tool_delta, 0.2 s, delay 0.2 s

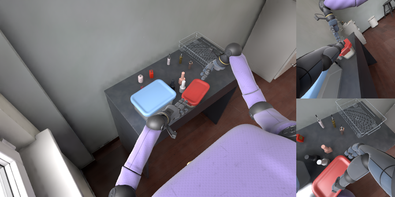R 276 778 694, -56 73 -38, 26 59 76, 83, tips 17 -11 104, 26 92 106, 7 92 106. L 116 841 488, 17 95 26, -56 31 -77, 26, tips 52 -88 63, 26 -130 84, 7 -130 84. Camera 906, -1 81 58, 100 2 0

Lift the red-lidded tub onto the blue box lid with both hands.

R496513486530494511499t500500500i500500500m500499500 L500496516500501502499t500500500i500500500m500500500
